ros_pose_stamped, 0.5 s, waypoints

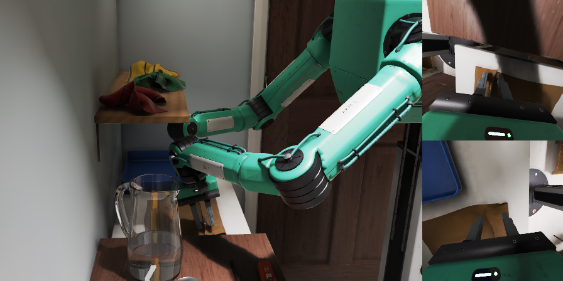R 528 -157 41, -26 0 -97, -97 1 26, 45. L 529 58 40, -25 0 -97, 97 1 -25, 24. Base. Camera 639 1175 618, -10 -95 -30, -99 10 2
right_pose: {position: {x: 0.5276, y: -0.1573, z: 0.0411}, orientation: {x: 0.699, y: -0.704, z: -0.090, w: 0.093}}
right_gripper: {position: 0.0446}
left_pose: {position: {x: 0.5288, y: 0.0575, z: 0.0403}, orientation: {x: -0.699, y: -0.705, z: 0.088, w: 0.087}}
left_gripper: {position: 0.0243}
base: {forward: 0.0000, left: 0.0000, turn_left: 0.000}

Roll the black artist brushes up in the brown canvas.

right_pose: {position: {x: 0.5169, y: -0.1382, z: 0.0533}, orientation: {x: 0.703, y: -0.708, z: -0.045, w: 0.047}}
right_gripper: {position: 0.0545}
left_pose: {position: {x: 0.4996, y: 0.0625, z: 0.0556}, orientation: {x: -0.706, y: -0.708, z: 0.004, w: 0.005}}
left_gripper: {position: 0.0272}
base: {forward: 0.0000, left: -0.0001, turn_left: 0.000}
